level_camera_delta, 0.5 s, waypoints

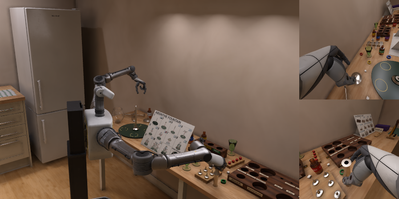R 431 841 1368, 19 82 54, 94 0 -34, 33, tips 13 17 134, 17 84 135, 7 47 80, -11 43 72. L -62 685 2393, 1 96 -29, -100 0 -5, 29, tips 14 -20 134, 16 -82 136, 7 -47 80, -10 -43 71. Base. Camera 1782, 1 30 95, 100 -3 0

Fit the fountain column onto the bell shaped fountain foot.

R501506504500500500496t501504500i500497500m501500500r500500500 L500500500t500500500i500500500m500500500r500500500 B500500500
